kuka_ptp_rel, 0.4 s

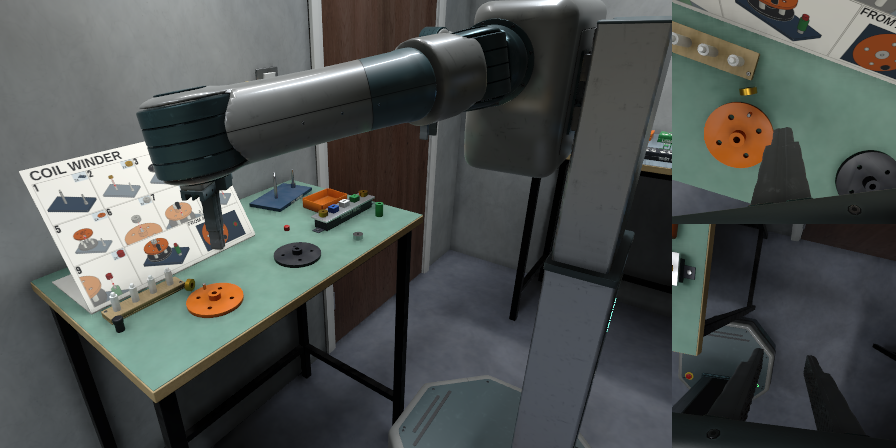R joints 67 61 -60 143 -89 104 -102, 391 -288 181, 0 0 -100, 1 -100 0, 48. L joints 77 71 -87 113 -97 84 -112, 508 434 92, -1 0 -100, 43 -90 -1, 0. Torso joints 775. Base. Camera -195 936 514, 55 -71 -43, -80 -60 -3

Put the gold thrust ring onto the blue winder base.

R: PTP_REL {A1 -0.01, A2 -0.01, A3 -0.01, A4 -0.05, A5 -0.01, A6 0.00, A7 -0.04}
L: PTP_REL {A1 -1.85, A2 0.74, A3 -0.08, A4 -7.95, A5 -0.11, A6 -3.03, A7 -10.08}
L: GRIP(38.7)
